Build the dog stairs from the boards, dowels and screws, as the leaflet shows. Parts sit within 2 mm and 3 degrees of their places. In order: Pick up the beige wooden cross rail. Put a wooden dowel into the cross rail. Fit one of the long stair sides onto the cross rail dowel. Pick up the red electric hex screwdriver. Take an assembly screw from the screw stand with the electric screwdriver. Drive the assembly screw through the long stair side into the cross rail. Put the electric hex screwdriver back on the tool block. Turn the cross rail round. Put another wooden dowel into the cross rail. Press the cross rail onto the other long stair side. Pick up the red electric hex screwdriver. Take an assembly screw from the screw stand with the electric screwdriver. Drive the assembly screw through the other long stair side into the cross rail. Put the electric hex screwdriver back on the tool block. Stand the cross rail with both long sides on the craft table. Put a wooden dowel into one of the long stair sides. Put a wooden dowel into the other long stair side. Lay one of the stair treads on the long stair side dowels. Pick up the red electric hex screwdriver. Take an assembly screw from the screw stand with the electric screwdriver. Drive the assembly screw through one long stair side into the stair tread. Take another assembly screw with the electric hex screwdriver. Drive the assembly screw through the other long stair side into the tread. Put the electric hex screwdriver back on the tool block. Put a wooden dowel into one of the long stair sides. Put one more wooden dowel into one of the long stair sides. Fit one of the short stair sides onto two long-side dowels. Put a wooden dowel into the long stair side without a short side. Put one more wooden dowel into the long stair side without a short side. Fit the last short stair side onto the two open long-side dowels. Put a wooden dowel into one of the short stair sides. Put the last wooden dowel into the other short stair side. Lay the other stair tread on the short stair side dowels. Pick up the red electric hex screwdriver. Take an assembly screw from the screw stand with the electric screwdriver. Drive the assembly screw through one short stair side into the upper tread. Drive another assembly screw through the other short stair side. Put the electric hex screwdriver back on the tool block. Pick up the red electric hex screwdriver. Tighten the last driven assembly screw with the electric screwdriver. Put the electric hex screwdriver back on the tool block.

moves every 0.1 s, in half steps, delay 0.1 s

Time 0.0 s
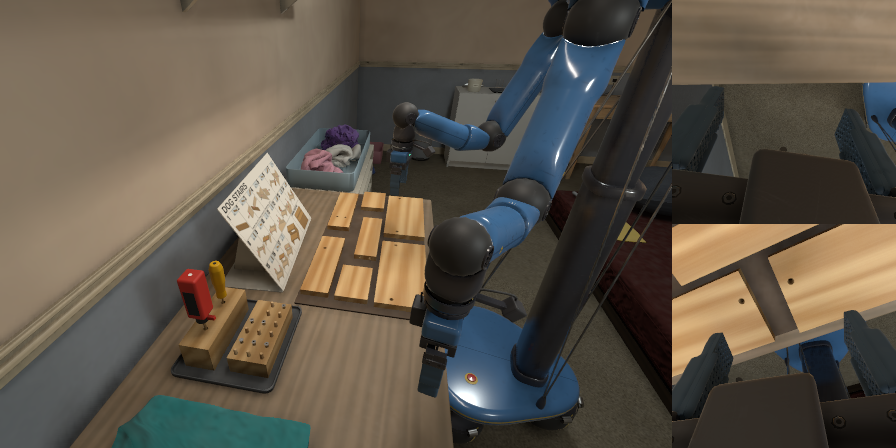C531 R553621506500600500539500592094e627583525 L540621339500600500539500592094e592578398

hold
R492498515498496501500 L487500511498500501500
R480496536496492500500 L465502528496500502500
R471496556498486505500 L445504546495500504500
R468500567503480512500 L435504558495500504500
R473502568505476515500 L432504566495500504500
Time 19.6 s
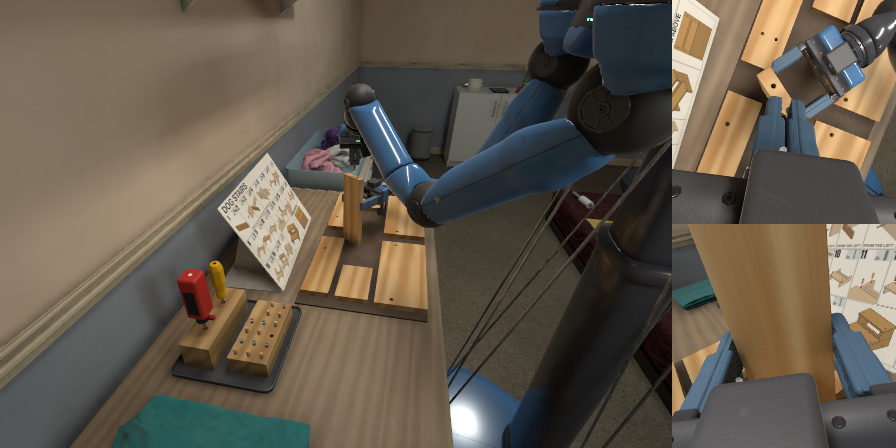C531 R514630498428500431431500572072e602606478 L516594497500587550600500500006e551583408

L503508501500502500500
hold
hold
L499512503501500502500
L499522503
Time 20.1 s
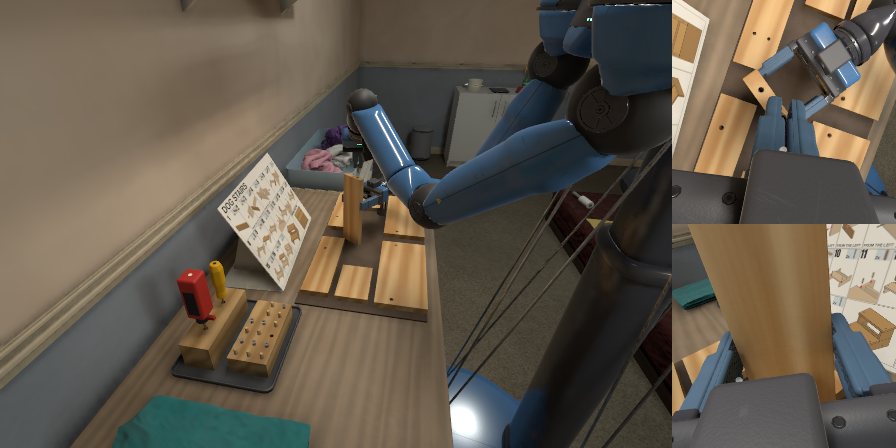C531 R514630498428500431431500572072e602606478 L518597498501587550600500498006e552584408

L500522500501500502500
L498514501
L498510501
L500510500
hold
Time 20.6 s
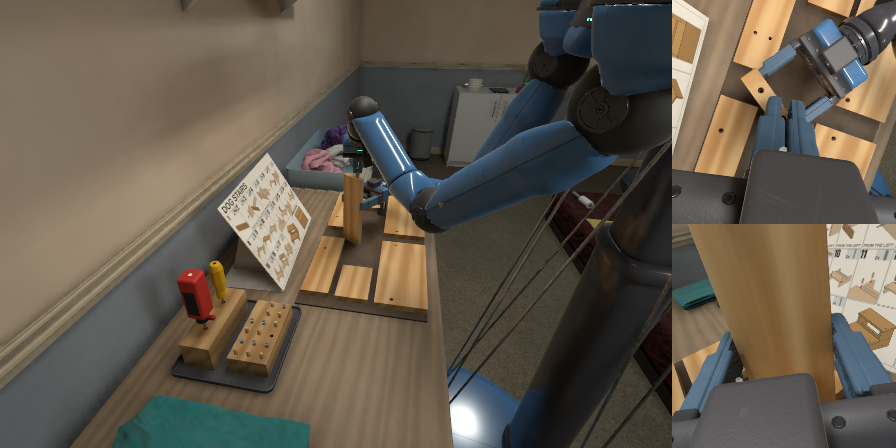C531 R514630498428500431431500572072e601606478 L518601498500586551600502498006e553586406

hold
hold
L499514503
L499524503
L498528501
L498528501
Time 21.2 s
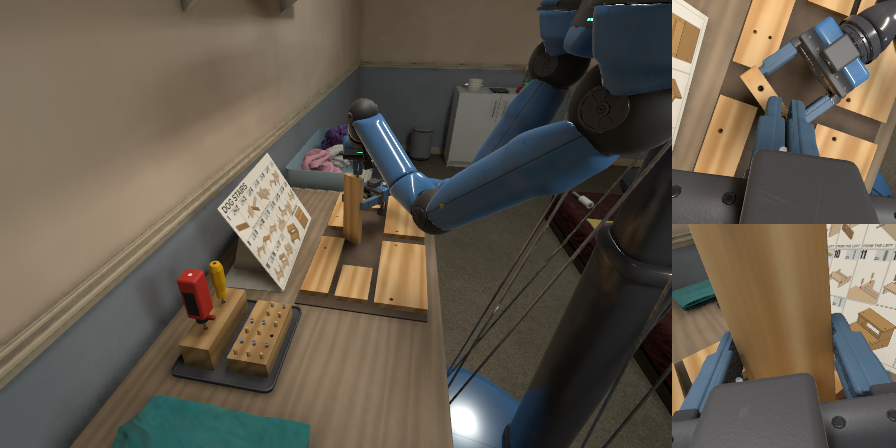C531 R514630499428499431431500572072e601606478 L518603498500586551600502498006e553587405

L496516502
L497504504497500499514
hold
L499502503
hold
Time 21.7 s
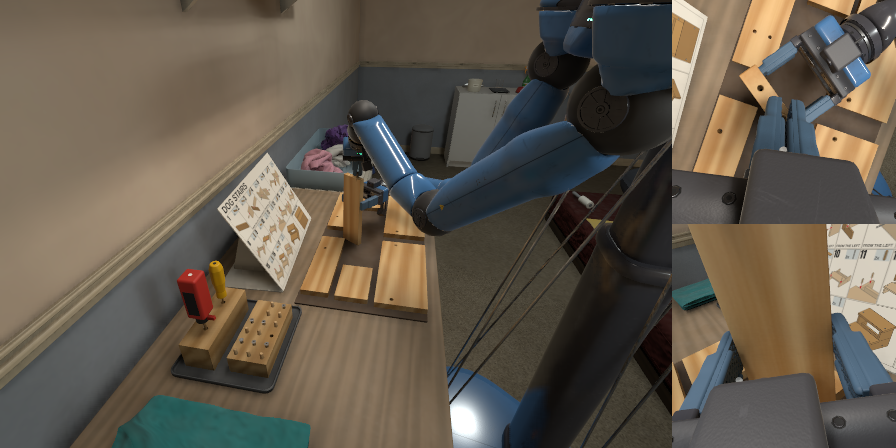C531 R514630499428500431431500572072e602606478 L518603498500586551600501498006e553587405

hold
hold
L498498501
L498482501
L501468502
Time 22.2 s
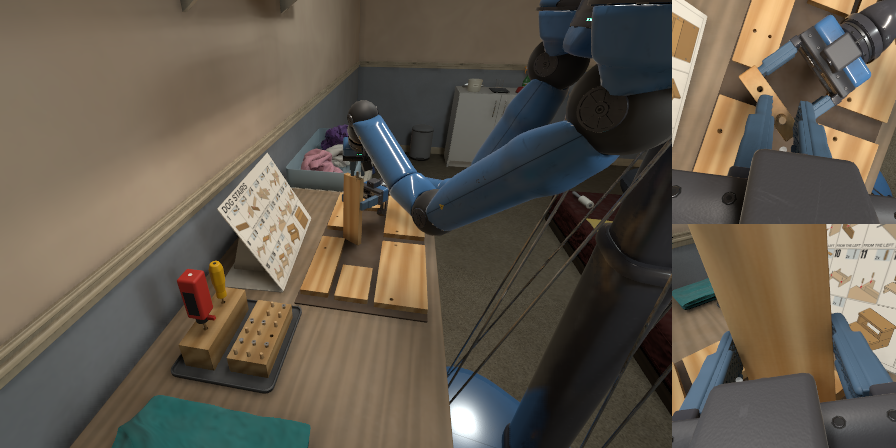C531 R514630498428500431431500572072e602606478 L518603498500586551600501498020e553586406

L512476506499500498500
L521494508
L516510506499500498500
L505522502
L500528500
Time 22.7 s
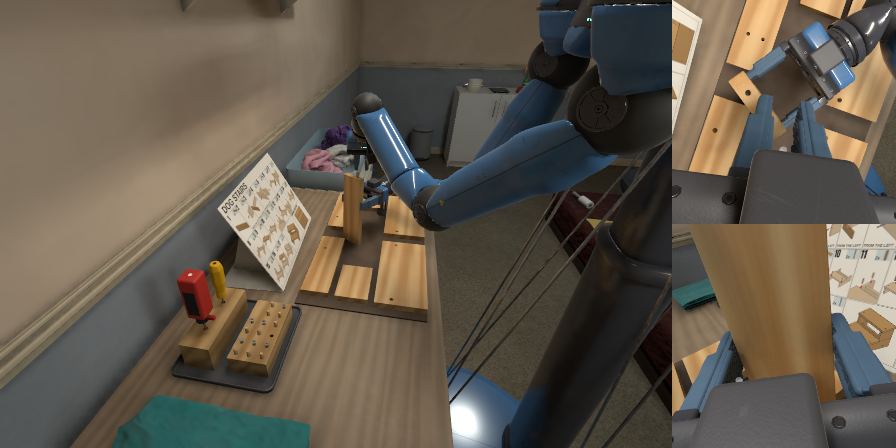C531 R514630498428500431431500572072e602606478 L521600499501587550600500498020e554586407

L498536501
L498548501
L496554502
L497554504
hold
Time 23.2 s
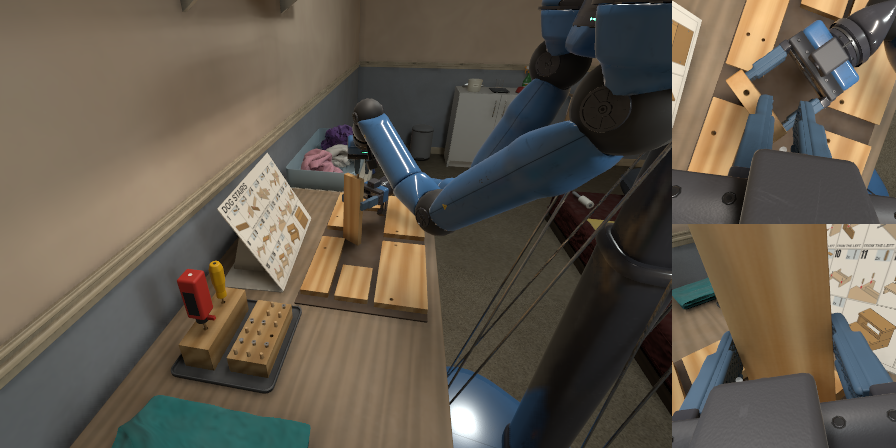C531 R514630498428500431431500572072e601605478 L521603499500585552600502498019e554587405

L497526504
L497500504
L497476504
L499456503
L500464500
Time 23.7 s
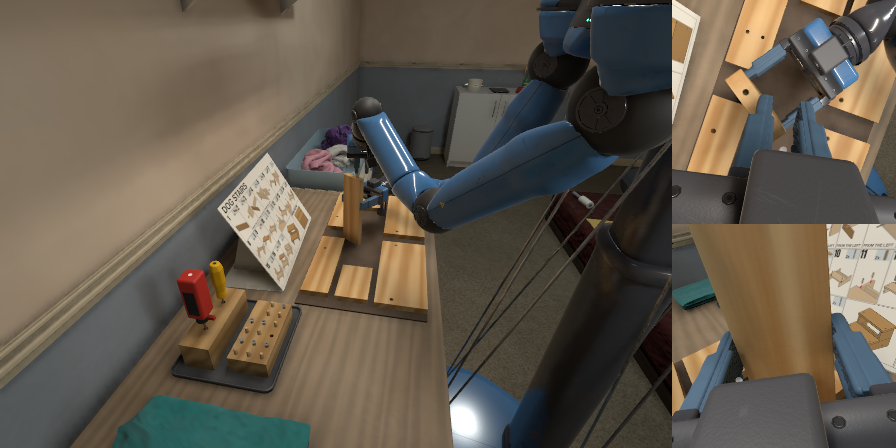C531 R514630499428500431431501572072e602606478 L521599500501587550600500498020e553585408

hold
hold
hold
hold
hold
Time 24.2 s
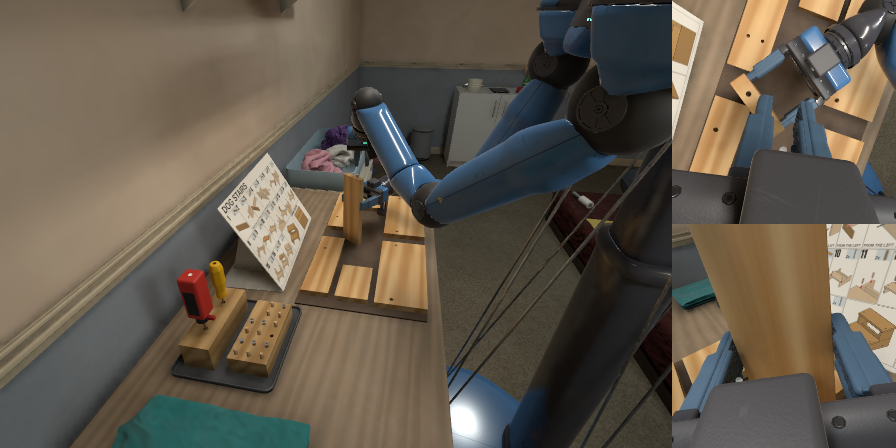C531 R514630498428500431431500572072e602606478 L521596500501587550600500498020e553584408

L496528482495506504540
L487556464491512509540
L474574455488516508540
L464582453487516506540
L457584456488514503540
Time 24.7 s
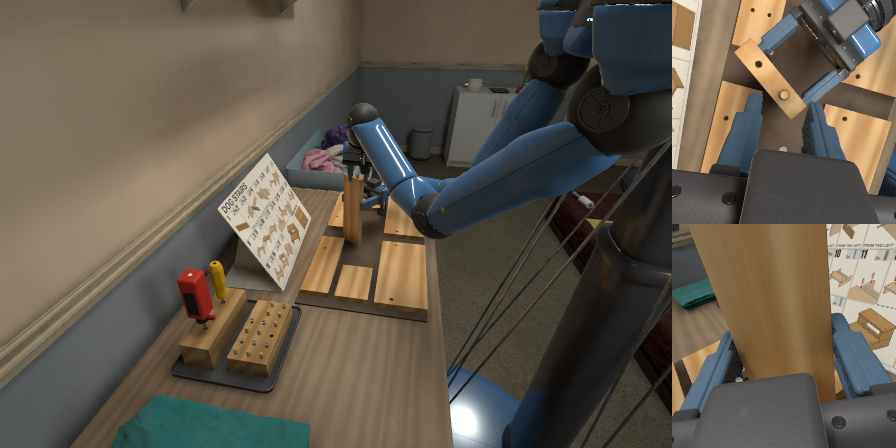C531 R514630498428500431431500572072e602606478 L517609492501590544599505488043e553588404

L451582462491510500538
L444580467496508495500
L441580475499506494500
L442582486504502494500
L449584491506500495500
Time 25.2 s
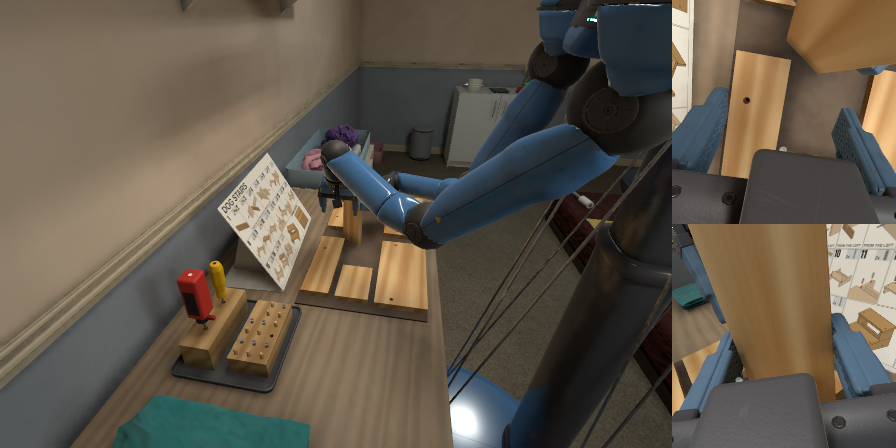C531 R514630498428500431431500572072e602606478 L501634483508591540598501480088e546590397

L464582495505498497500
L479576497504498500500
L491566500
L496554500
L498532501
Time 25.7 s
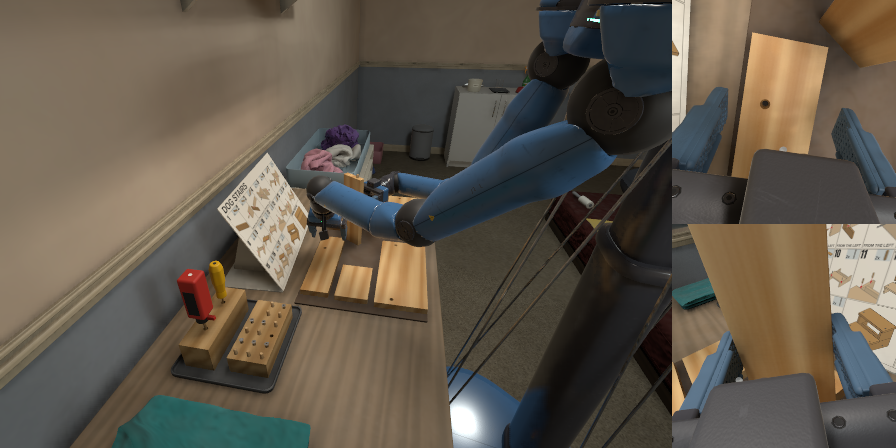C531 R514630498428500431431500572072e602606478 L496652482509590543598500480088e543588397

hold
hold
hold
L501518502
L500534500
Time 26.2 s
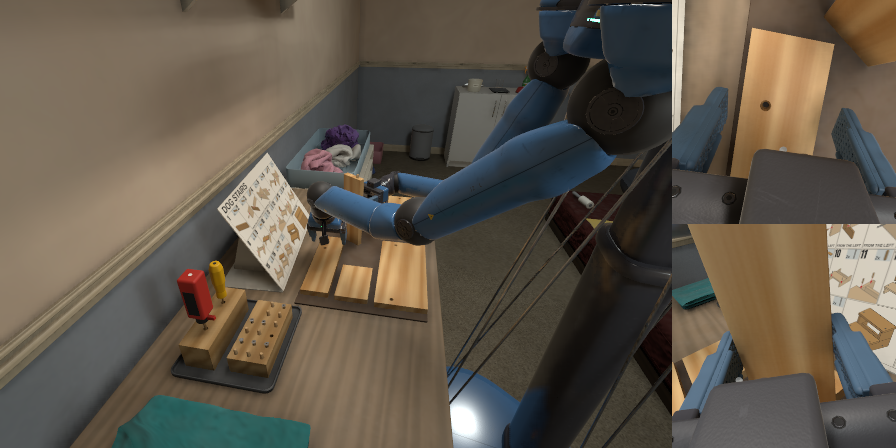C531 R514630498428500431431500572072e602606478 L496656482508590543598500480088e542587398

L500538500
L500534500
L500528500
L498522501
L498514501
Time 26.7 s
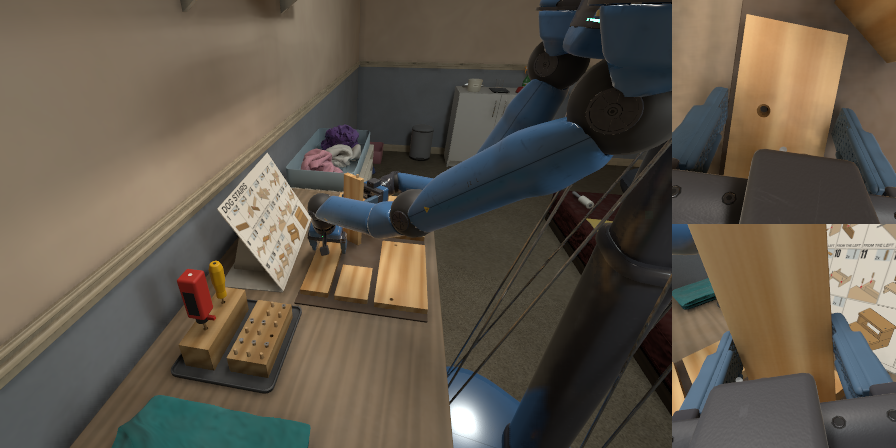C531 R514630498428500431431500572072e602606478 L496665482508590543598500480088e540583400

hold
hold
L502500499499500498460
L500502500499500498460
L498500501500500500460
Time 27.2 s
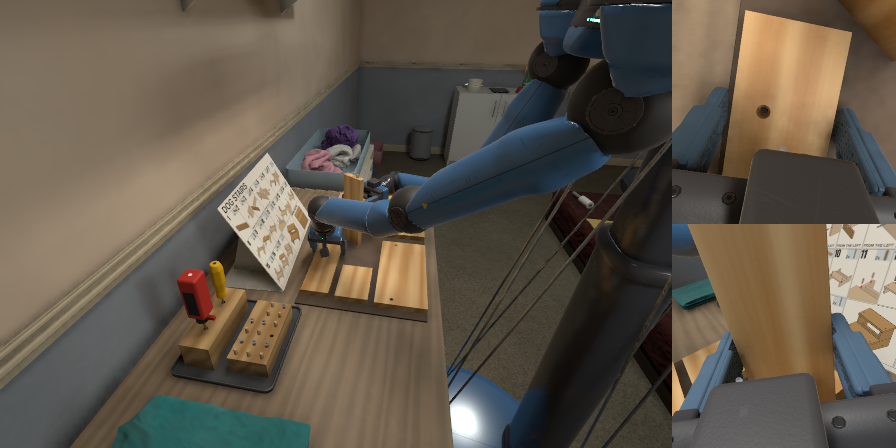C531 R514630498428500431431500572072e602606478 L496666482509590542598500480084e539582401

L500500500500500500460
L500500500500500500490
L500500500500500500490
L500500500500500500490
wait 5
L498474501
L498448501
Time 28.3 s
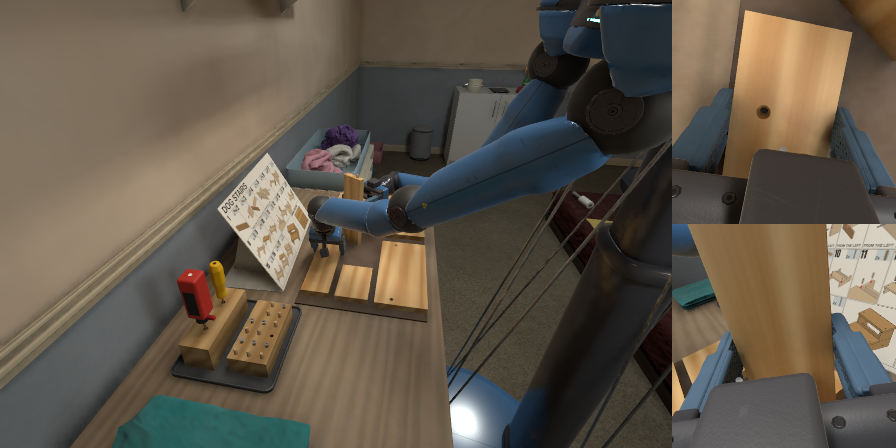C531 R514630498428500431431500572072e602606478 L496665482509590542598499480079e540584400

L491434504501502502500
L482430509
L471420518504504503500
L465412528504506505500
L465406533504508505500
